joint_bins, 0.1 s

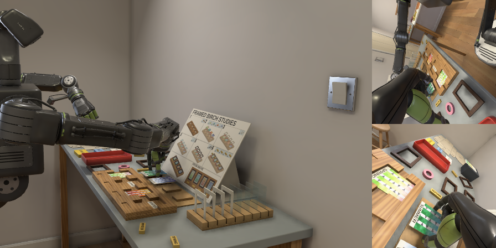R joints 78 -3 -84 49 103 -59 -47, 530 147 26, 0 1 -100, -2 100 1, 40, tips 15 8 124, 15 84 125, 6 43 69, -10 41 61, -21 40 55. L joints 56 109 -52 126 136 -58 -93, 318 334 171, 44 -3 -90, 8 100 1, 64, tips 15 7 124, 15 -100 125, 6 -44 75, -10 -40 66, -22 -39 59. Torso joints 345. Base. Camera 19 -1223 461, 42 89 -16, 91 -42 3

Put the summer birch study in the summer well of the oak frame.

129 138 127 148 125 132 139 68 128 128 128 128 128 128 128 128 128 128 128 128 128 128 128 128 128 128 128 128 128 128 169 128 128 128 128 128 128 128 128 128 128 128 128 128 128 128 128 128 128 128
